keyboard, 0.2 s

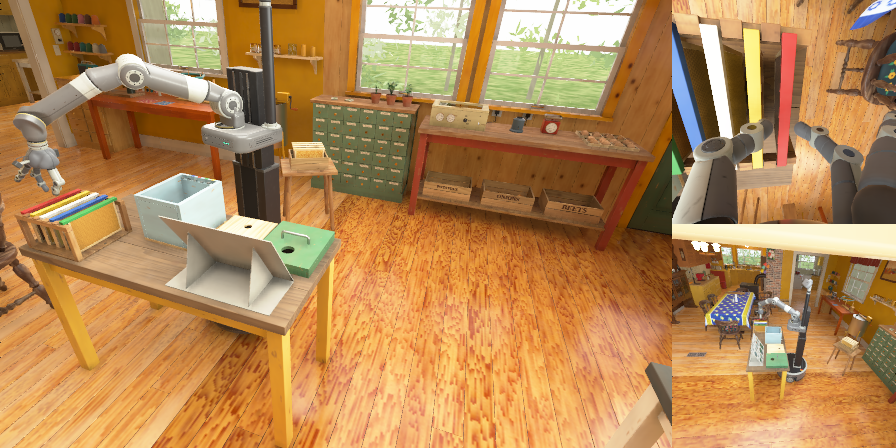R -1130 633 1327, -13 99 4, -94 -14 32, 28, tips 0 -27 176, 30 125 157, 0 24 178, -30 125 157. Base. Camera 844, 2 49 87, 100 -4 0

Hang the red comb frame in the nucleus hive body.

> a3 f15
